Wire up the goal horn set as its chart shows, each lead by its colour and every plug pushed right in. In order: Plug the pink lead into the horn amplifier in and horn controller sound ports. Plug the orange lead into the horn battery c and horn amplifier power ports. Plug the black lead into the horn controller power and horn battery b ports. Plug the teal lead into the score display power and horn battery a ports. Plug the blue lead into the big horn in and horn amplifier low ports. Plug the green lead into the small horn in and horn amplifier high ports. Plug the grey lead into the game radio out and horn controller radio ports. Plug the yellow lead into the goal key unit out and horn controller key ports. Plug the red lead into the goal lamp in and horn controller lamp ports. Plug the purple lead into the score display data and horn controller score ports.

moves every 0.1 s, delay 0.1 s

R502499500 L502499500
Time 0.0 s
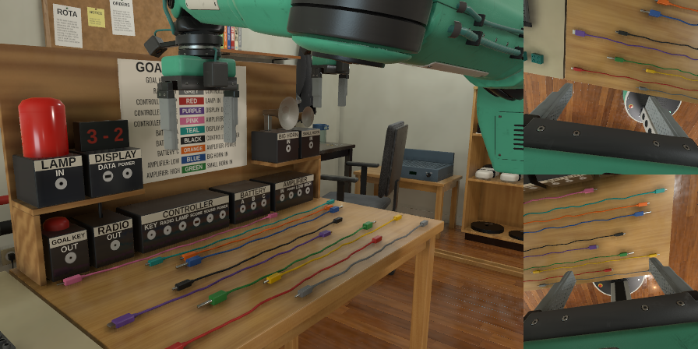C511 R544509537500600500566500575110e622467586 L477519418500600500566500575110e520481337

hold
L500499502501500501500
L498500504501501503500
L496501507502502505500
L494501511503503506500
L491502514504504508500
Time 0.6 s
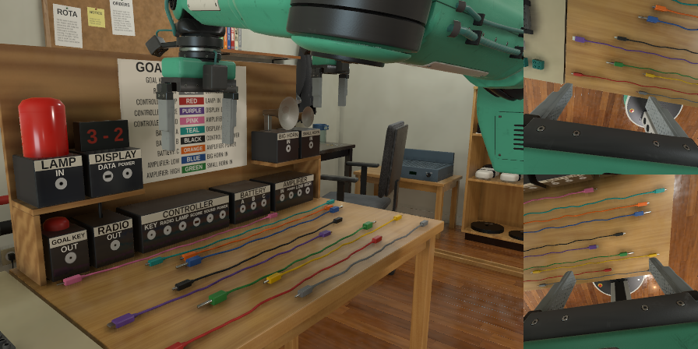C511 R544509537500600500566500575110e622467586 L475520420496600502567501574110e519481337

L489502517505506510500
L488501521506507512500
L487500524507508514500
L487499528508510515500
L486497531509512517500
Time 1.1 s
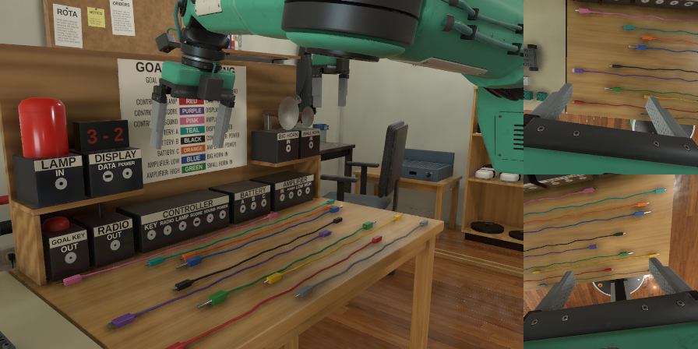C511 R544509537500600500566500575110e622467586 L468521430477596514574508566110e518480338

L487494535510514518500
L490492539510516520500
L494488543511518521500
L498485546511520522500
L503481548512523524500
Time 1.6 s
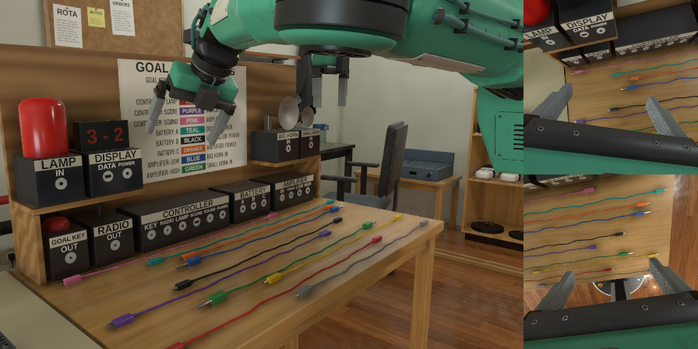C511 R544509537500600500566500575110e622467586 L462517450454580539584526547110e517479340

L508478549511526526500
L514475548510528529500
L520472546509530532500
L526470543508533536500
L532469539506535542500
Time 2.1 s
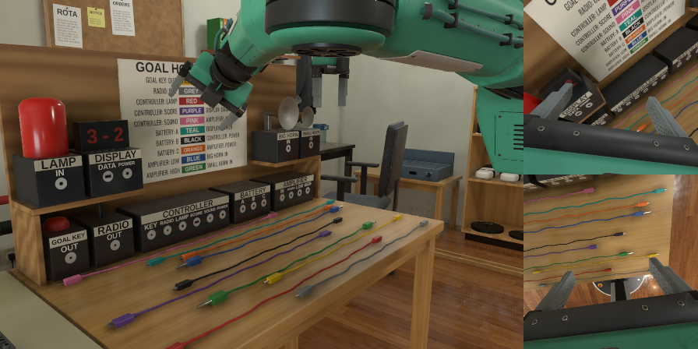C511 R544509537500600500566500575110e622467586 L467506474450545574577563513110e514478343

L539471533504536547500
L546475527502536550500
L553480521501536550500
L559486516501536549500
L565492510502537549500e495497507
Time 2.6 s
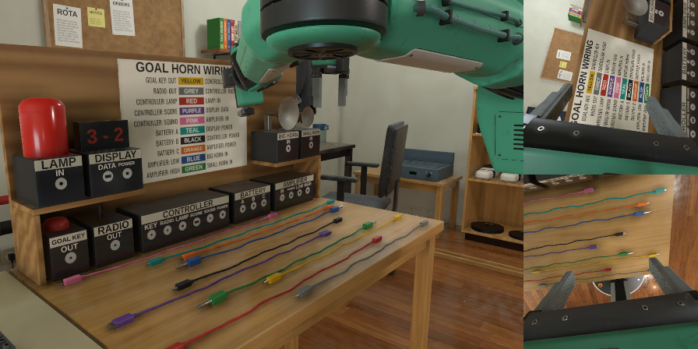C511 R544509537500600500566500575110e622467586 L489494490484512598503599488110e513479344

L570502503501538547500e495499506
L570513495499538545500e495496506
L566520488497538543500e494494509
L559528481495538541500e494494508
L550536474493538540500e493495511
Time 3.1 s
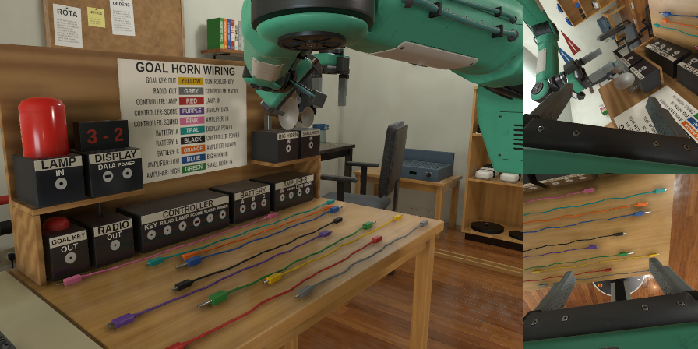C511 R544509537500600500566500575110e622466586 L522499489537522590428568513110e511476347

L538541469492537539500
L524544465490535537500
L511544462488533537500
L499541461487531536500
L488537461486528534500
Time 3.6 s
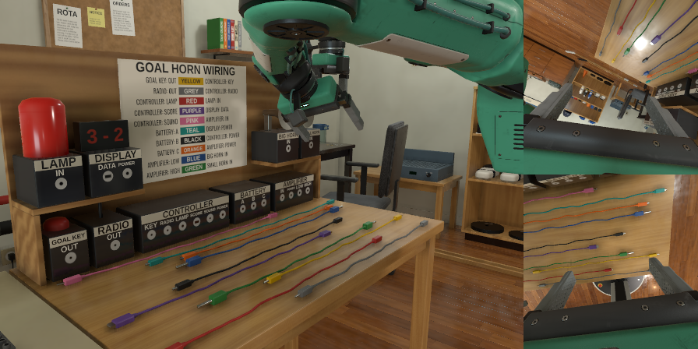C511 R544509537500600500566500575110e622466586 L536521472552568552419519556110e509474351

L478531463485526533500
L471523466485523531500e494496511
L466516469485520530500
L464509471485517529500
L463502475485515528500
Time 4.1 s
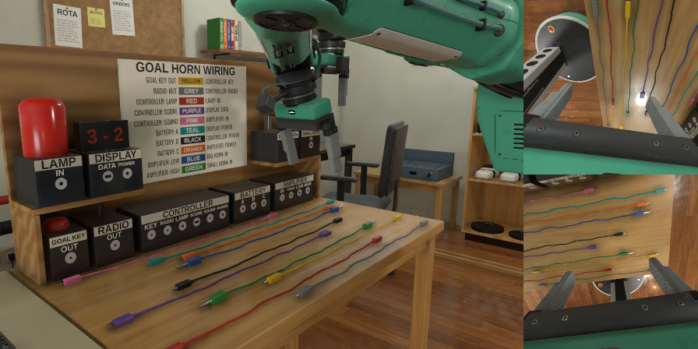C511 R544509537500600500566500575110e622466586 L522535455518597515444498583110e507471354

L464496479486512525500
L465491483487510523500
L469488486489508522500
L472485488490506520500e497496507
L476484490492505518500e498497506
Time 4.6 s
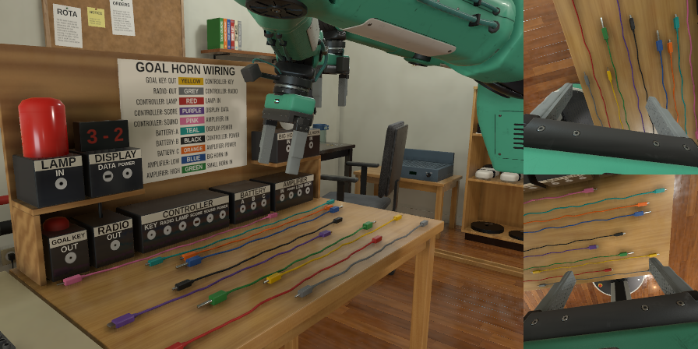C511 R544509537500600500566500575110e622466586 L505532445478597493462498592110e506468357

L480485493493503515500e497497506
L484486494494502512500e497497506
L488488496495502510500
L491490497496502508500
L496493498498501506500
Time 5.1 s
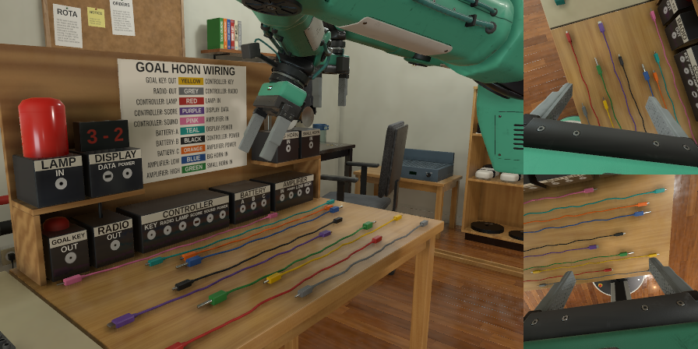C511 R544509537500600500566500575110e622466586 L495526442456589485467500594110e505467359

L499496499499500503500
hold
L501499500
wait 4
L503498500
hold
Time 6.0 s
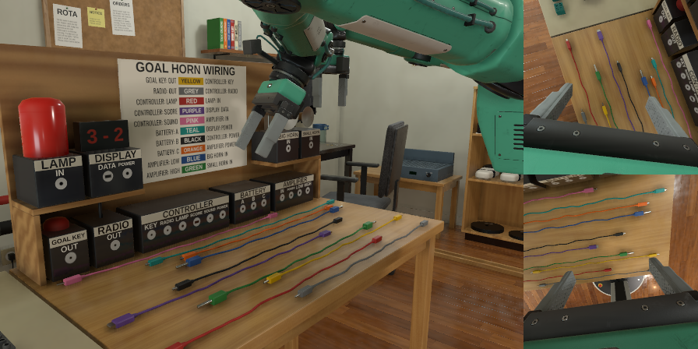C511 R544509537500600500566500575110e622466586 L494525441453587484467500594110e505466359

hold
hold
R511499505
R521499510
R533499515
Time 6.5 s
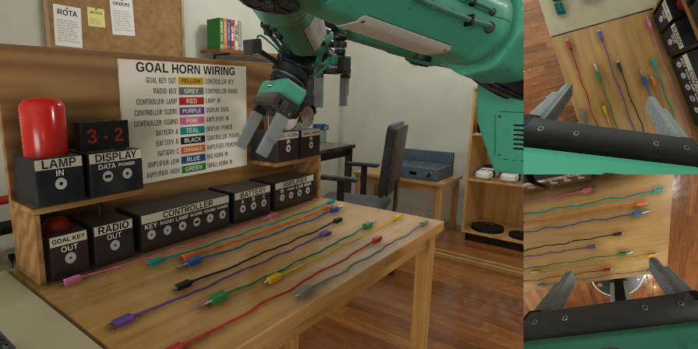C511 R547509538500600500566500575110e623467587 L494524441453587484467500594110e505466359

R540499518
R545499521
R546499521
R546499522e547502515
R546499522
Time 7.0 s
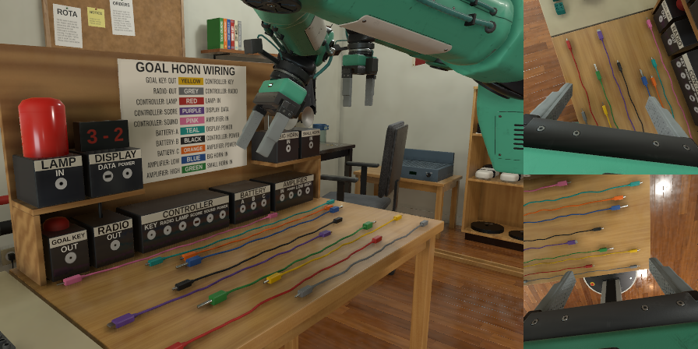C511 R567509548500600500566500575110e643469596 L494524441453587484467500594110e505466359

R546499521
R546500521
R545500521
R543499520
R536499516
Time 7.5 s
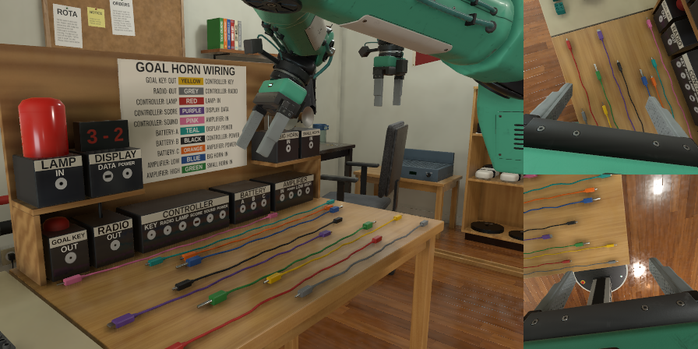C511 R591509559500600500566500575110e669472601 L494524441453587484467500594110e505466359

R528499512
R516499507
hold
hold
hold
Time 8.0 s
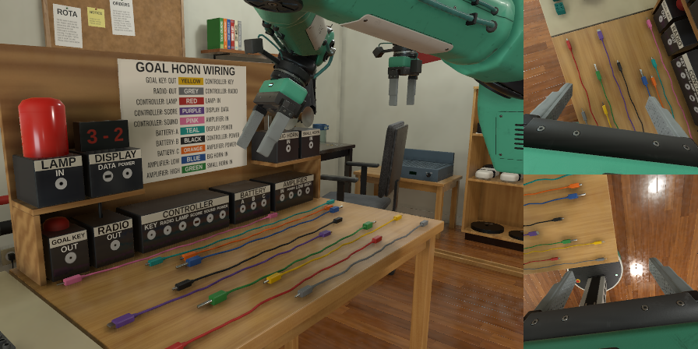C511 R600509564500600500566500575110e683474601 L494524441453587484467500594110e505466359

hold
R502499499
hold
R499500500501500501500
R495501502501500503500e501498500
R490503504502500506500
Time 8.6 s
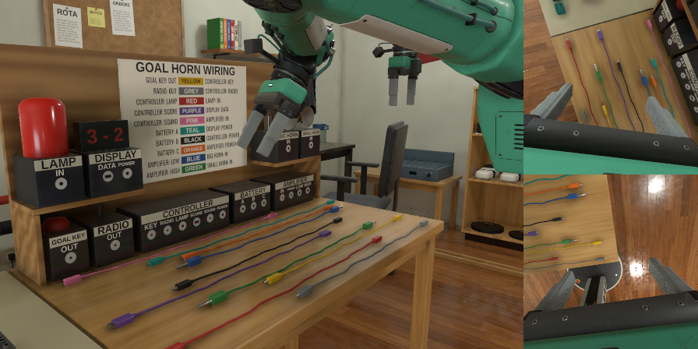C511 R600509564500600500566500575110e683474601 L494524441453587484467500594110e505466359

R486503506503500508500
R482504507503500510500
R478504509504500512500
R475503511506500514500
R471502512507499516500
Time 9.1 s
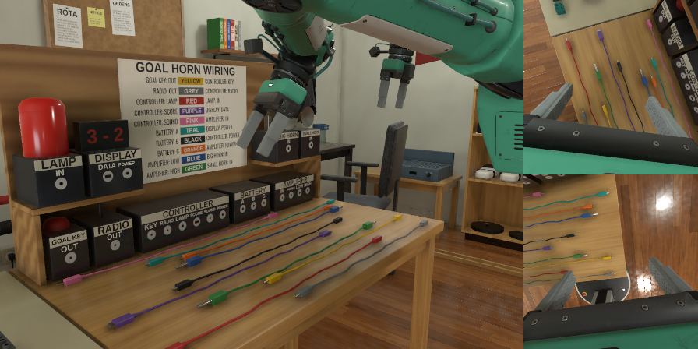C511 R591511567485599505565506575110e683475601 L494524441453587484467500594110e505466359

R467499513508498518500
R465496514509497520500
R463493515510495522500e502506500
R462489514512493524500
R462485513513492525500
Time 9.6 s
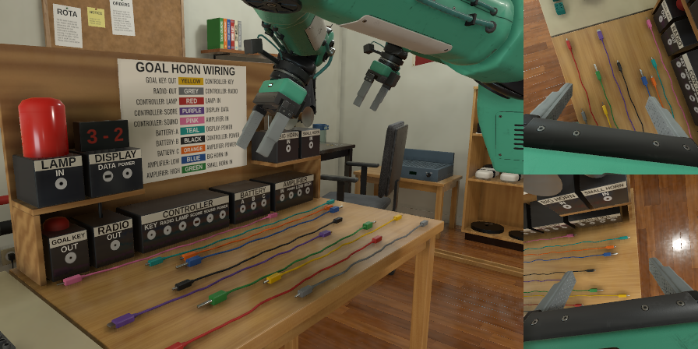C511 R574511575455587518559514580110e683479601 L494524441453587484467500594110e505466359

R463481510515491525500
R465476507516489525500
R467473501518486526500e503510500
R472471495520484526500
R477470487522482525500
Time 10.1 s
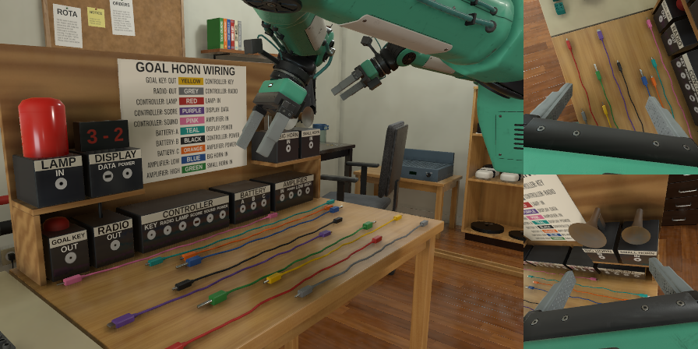C511 R555501579419553525536512592110e684484601 L494524441453587484467500594110e505466359

R482470479524480524500e502512499
R486471469526478523500e502511500
R492474457529475521500e500511500
R497479444532472520500e495510500
R502483430537468520500e490505501
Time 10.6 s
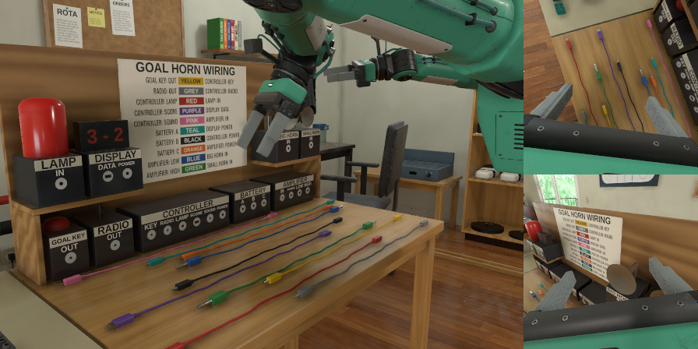C511 R545486567400509503501477597110e685489601 L494524441453587484467500594110e505466359

R508491416543464520500e483501502
R516500408548462520500
R524511406551460520500
R532523409553458521500
R538535420554456522500
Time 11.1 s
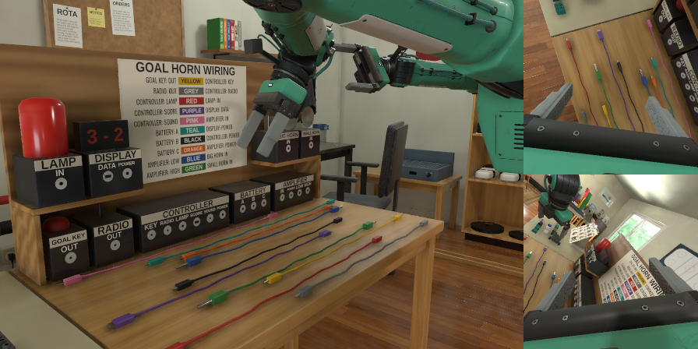C511 R550484525418499443473412540110e675487602 L494524441453587484467500594110e505466359

R543545437553456522500
R544552457551456520500
R544557477550456518500
R540557497548456515500
R535552514546457512500e468464487
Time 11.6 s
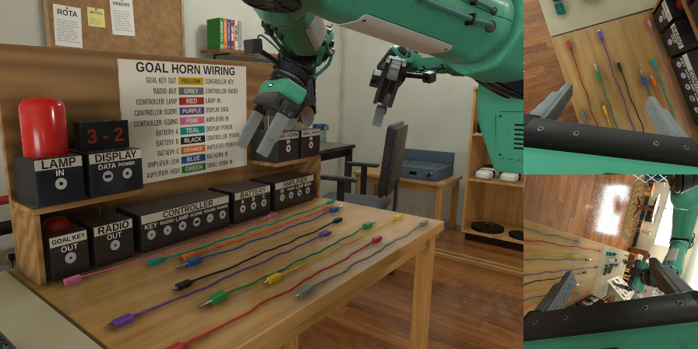C511 R570508496470549418517418445110e657472600 L494524441453587484467500594110e505466359

R529545529544459509500e471462485
R523535539542462506500e475463484
R518526546539465503500e478466483
R513516550537468501500
R508507551534472499500
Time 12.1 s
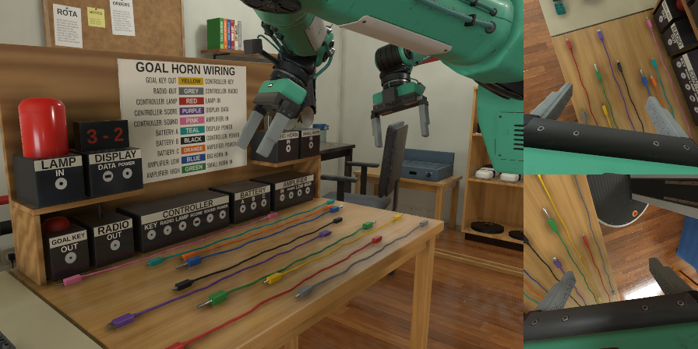C511 R584530511503595468573476436110e644455593 L494524441453587484467500594110e505466359

R505499549532475497500
R503493545529479496500
R501489540526482496500 L502499500
R500487534522485496500
R500487528519488496500
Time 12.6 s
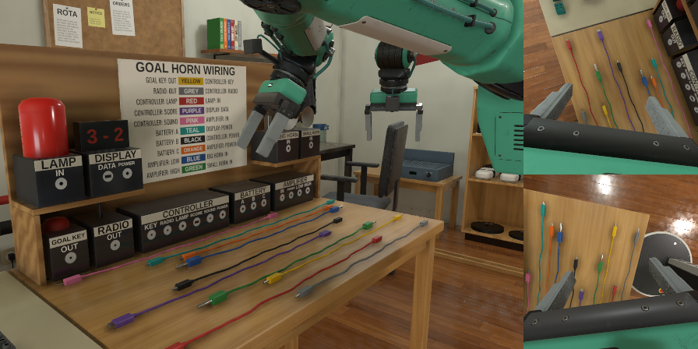C511 R586530535510596524594499466110e638441585 L494524441453587484467500594110e505466359

R500488521515491497500
R500490515511494498500
R500493510507496499500
R501496505
hold
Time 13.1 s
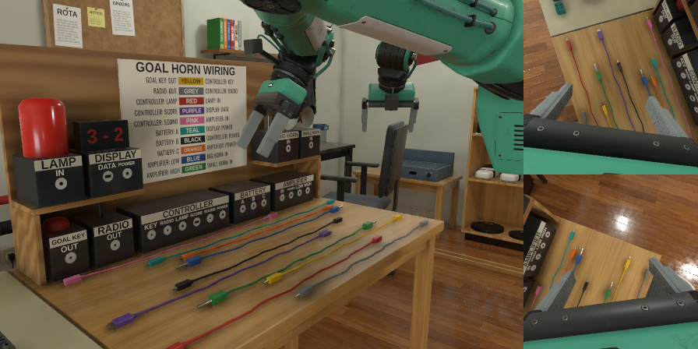C511 R585525545509587548598500481110e635435580 L494524441453587484467500594110e505466359

R502499500
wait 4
R502499500
R503499500
hold
hold
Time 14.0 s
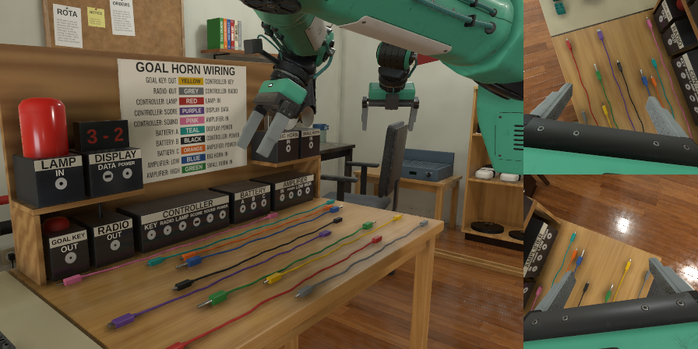C511 R585524546509587549598500481110e636434580 L494524441453587484467500594110e505466359

hold
R492506499501500500460 L492505500500500501460
R481513499502499501460 L481512499501501502460
R470520498503498501460 L469520498501501502460
R464524498503498502460 L462524498501502503460
R460528498503498502466 L458526498501502503469
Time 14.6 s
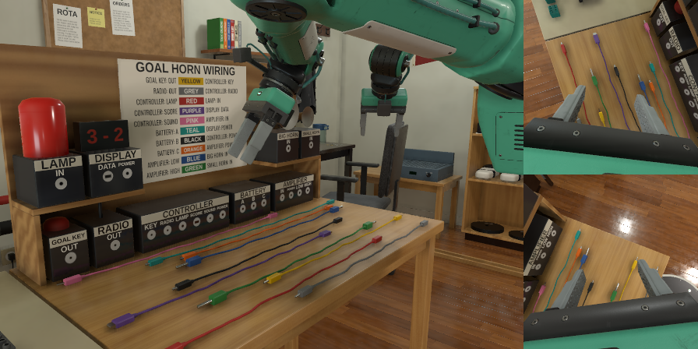C511 R578529545508586551598501482070e628437578 L487529441451586485468499595066e505469358

R459529498504498502500 L457528498501502504500
R458529497504497503500 L457528498502502504500e498514501
R457529497504497503500 L456528498502502504500
R457529498503497503500 L456528498502502504500
R457529498503497503500 L456528499501502504500
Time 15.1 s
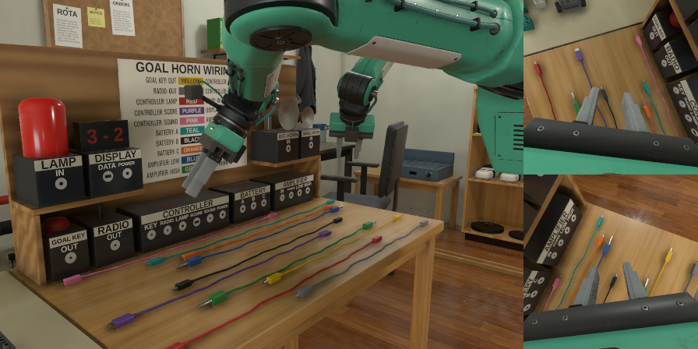C511 R556544544504582557599505486036e608449569 L464544440446583488471495596035e505476357

R458529498504497503500 L456527499501502504500
R457529498504497502500 L456527499502502504500
R457528498504497502500 L456527498502502504500
R458528499504497503500 L456527499502503504500
R458527502503497503500e480538481 L457526502502502504500
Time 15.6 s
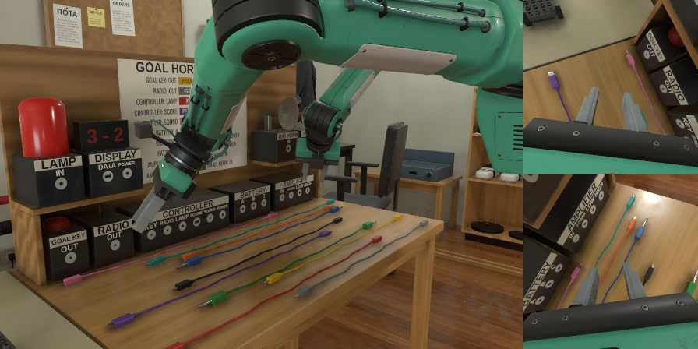C511 R533560544499578562599509491036e593464558 L440559439440580491474491596035e501479363

R459525506503498503500e485545486 L458525506501502504500
R463523511e490549491 L462522510501502503500
R468521512501499501500e492542489 L466520512e492506519
R475516511501499501500e494529488 L474514511e489506530
R481511507e496525490 L481511508500500501500
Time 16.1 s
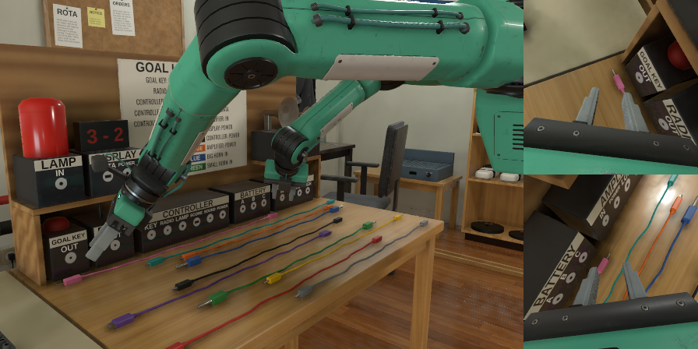C511 R512573547495575566599512494036e585485551 L418572442437577495478488597035e496484375

R491504505501499501500 L490504506
R498501503
hold
hold
R501504504 L497503501500502501500
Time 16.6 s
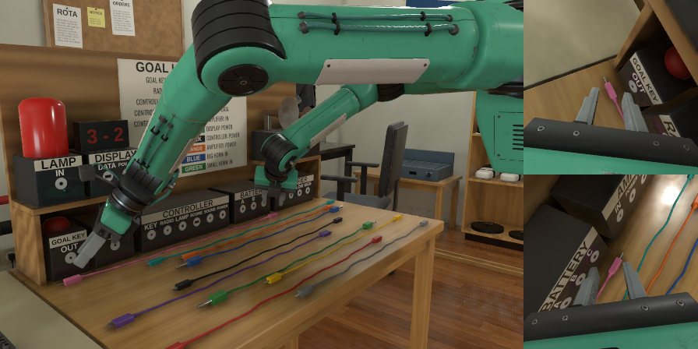C511 R507576549494574566599512495036e584491548 L413576444436577495478488597035e494485381

R501510509 L492509503500505502500e499511506
R501514511 L490513503500506502500
R500514509e502520500 L491514502500505502500
R500513505e502521499 L494512501500503501500
R502511503e502519499 L498510501500502501500
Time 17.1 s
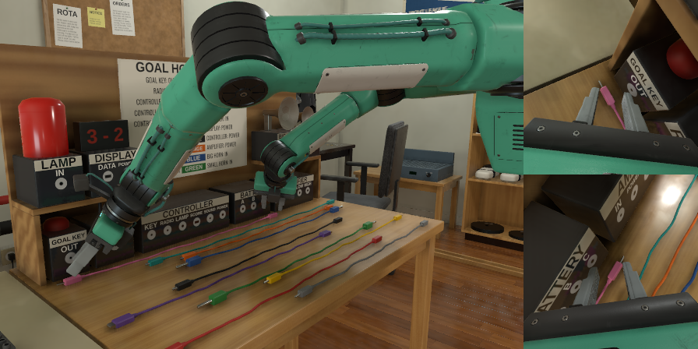C511 R506582553494574567599512495036e585495549 L409581445434575499485487598035e494489384

R502508501 L501507501
R502506500500501501500 L502505499500499500500
R503504498498505500500 L503503498500495498500
R504501498496510500496 L504500497501490497497
R506499497495514500500 L506499496501486496500
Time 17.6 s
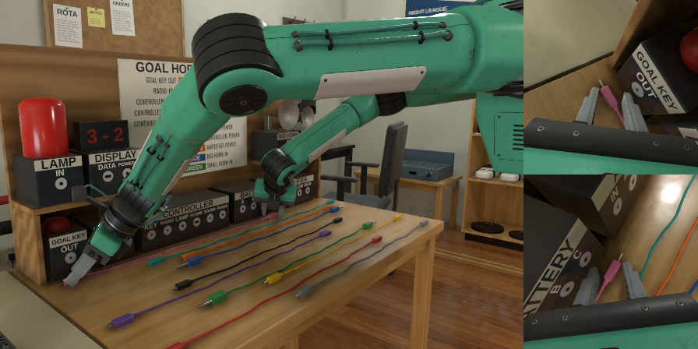C511 R507586553496575566599512492036e585501548 L408585445434575498483488598035e493491386

R508499496495516500495 L507498494500484495497
R508500495495517500500 L507498494500483495500
R508500495495517500497 L507499495500483495497
R508500495494517500500 L506499495500483495500
R508499495494517500497 L507499495500483495500
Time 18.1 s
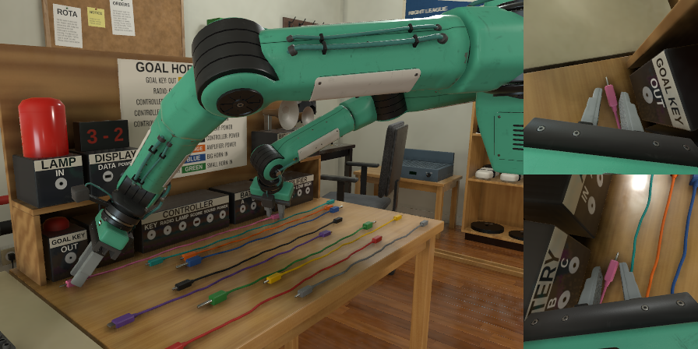C511 R510587551513581558593511464027e584504545 L411586443444581482456489589026e492492391

R507500495495516501500 L507499494501483495500
R507501495495516501500 L507500494501484495496
R507501495496515500500 L507500495500485496500
R507502496496513500500 L506501496500487497500
R505502497498508500500 L504500497500492498500
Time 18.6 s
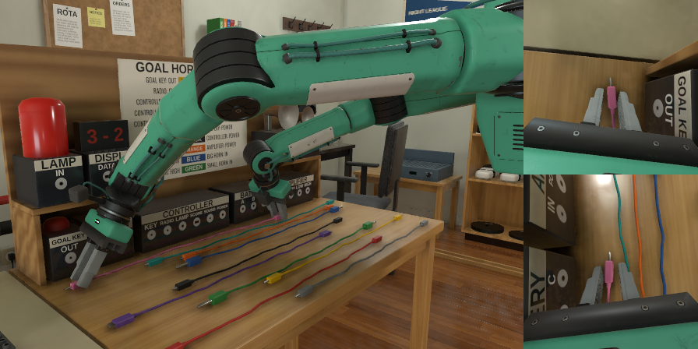C511 R513587549528586544578507438024e583507542 L413586440459586469431493573022e492494397

L502499499
hold
hold
R502501499500499500477 L501498500500500500478
hold
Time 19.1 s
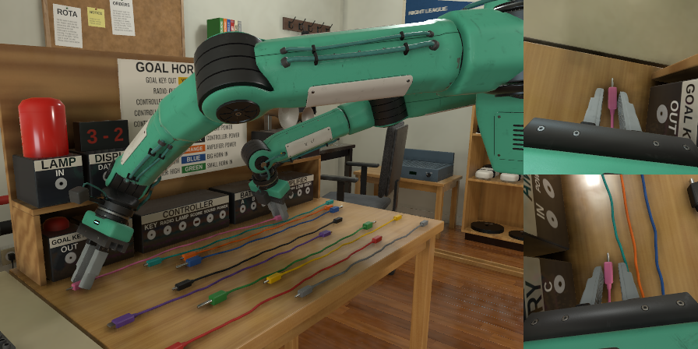C511 R513587548531586540573505432023e583508540 L414587439463587466426495567022e492495398

L502499500
hold
hold
hold
R504492497500499501500 L507490498500501500500
R506484494500497501500 L513480497500503500500
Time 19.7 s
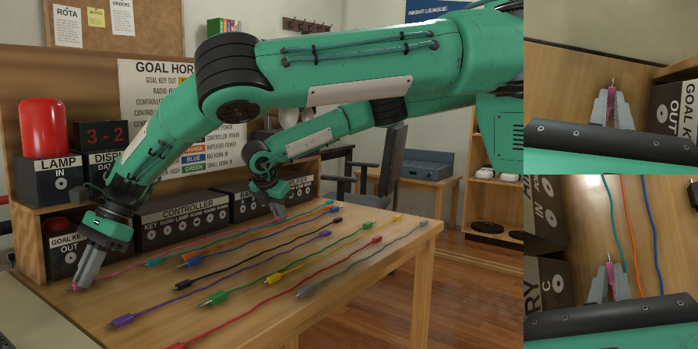C511 R513588548531586540574505433011e583508540 L414587439463587466426495567011e492495398

R510476493500494500500 L520469496500506501500
R513475491500491499500 L527466498499508500500
R514479493500487499500 L530469503499512500500
R513483495500484499500 L531475511499516499500
R512486497499482499500 L530484520499519499500e504488488
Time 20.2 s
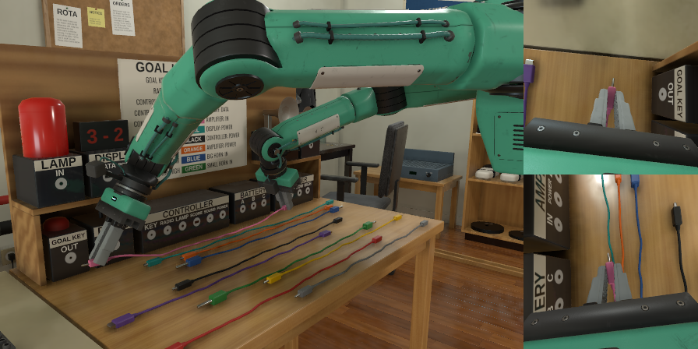C511 R518578544525586544582505443011e586500551 L424574439459586471435495576011e493486384

R511488498499482499500 L529490526499519499500e501492497
R510489502500482499500 L528495530499519499500e499496504
R509490504500482499500 L528498532500519499500e498498507
R508491506500482500500 L529500533500519500500
R508492508500482500500 L529499532500519500500
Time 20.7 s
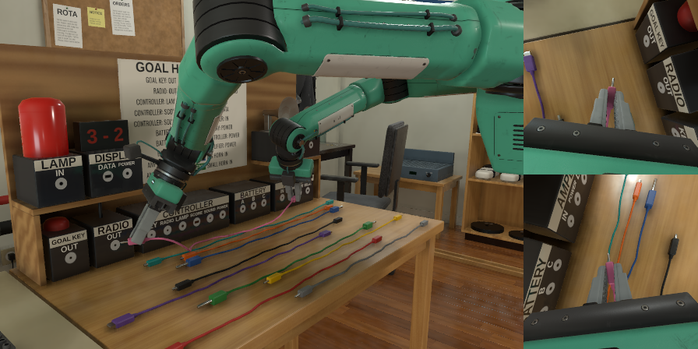C511 R523572544511586550596504472011e592492560 L439569452452586485465497594011e494481381

R509494509500482499500 L530499532499520500500
R509496510500482499500 L529498533499520499500
R509498510500482499500 L529499533500519499500
R509498510500482499500 L529499532500519499500e497498515
R509499510500482499500 L529499532500519500500e497496516
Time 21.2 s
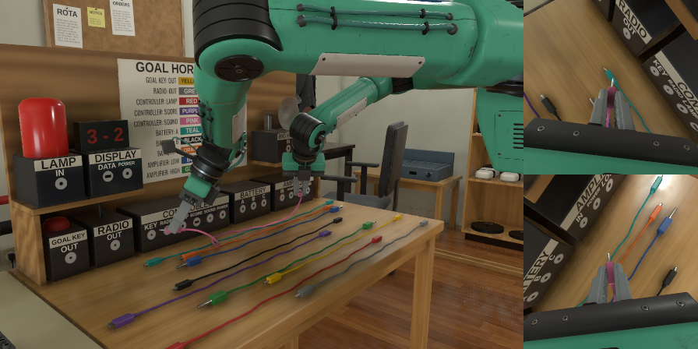C511 R526570548495586551600503505011e599486569 L454569469449586501499498600011e493481385

R509499510500482500500 L529499533499519500500
R509499510500482500500 L529499533499519500500
R508499511500482500500 L530499533499519499500
R505500511500482499500 L529499532500520499500
R501501511500482499500 L528499533500520500500
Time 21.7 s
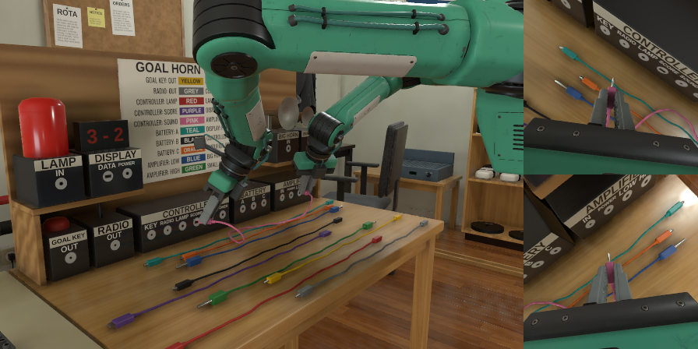C511 R530570554480586547593502537011e608482578 L468569486453586517533499594011e492480393

R497504512500482500500 L522502534500519500500
R493507514500482500500 L514505535499517500500e498500529
R490510515500483500500 L504510534499515499500e499500531
R488512517500485500500 L497512532500512499500e499505529
R489512516500489500500 L493513526500508500500
